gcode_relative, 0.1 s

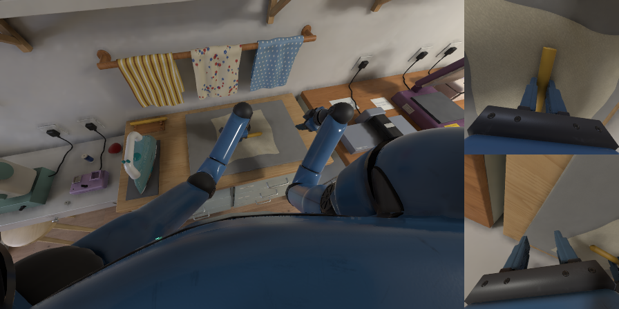R 498 -462 963, 55 0 -84, -54 77 -35, 50. L 539 -154 880, 16 0 -99, 99 0 16, 21. Base. Camera 94 -15 1548, 47 -11 -88, -23 -97 0

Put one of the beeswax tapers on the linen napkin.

T2 G91 G1 X0.0 Y0.0 Z0.0 A0.0 B0.0 C0.0 S35.7
